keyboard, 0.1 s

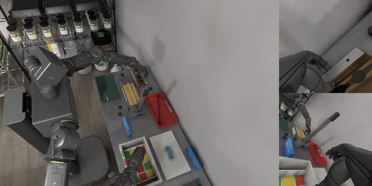R 41 937 267, 17 89 42, 34 -45 83, 81, tips 13 -11 103, 18 89 104, 3 89 105, -11 90 102, -24 88 86. L 106 1114 1016, 2 100 1, -94 2 -35, 28, tips 12 -19 105, 20 -60 105, 5 -60 105, -8 -33 56, -18 -33 50. Base. Camera 1978, 5 80 59, 100 -7 0

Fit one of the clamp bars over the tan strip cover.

L> x4 thumb 1 -4 0 index 0 3 0 middle 0 3 0
